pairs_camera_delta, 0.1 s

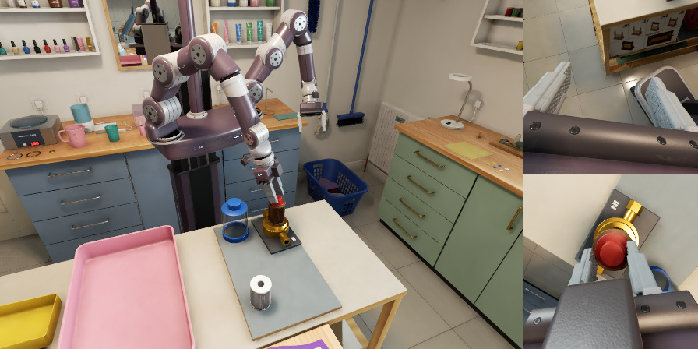R 49 71 996, 30 87 39, -44 49 -75, 40. L 227 -201 1338, 4 99 -13, -100 5 8, 94. Base. Camera 1654, 1 -84 -54

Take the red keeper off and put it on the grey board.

R: position x=+0 y=+1 z=-2 rotation rx=-0.5 ry=-0.6 rz=+0.9 | L: position x=+0 y=+0 z=+0 rotation rx=+0.0 ry=+0.0 rz=-0.1 | base forward=+0 left=+0 turn_left=+0.0
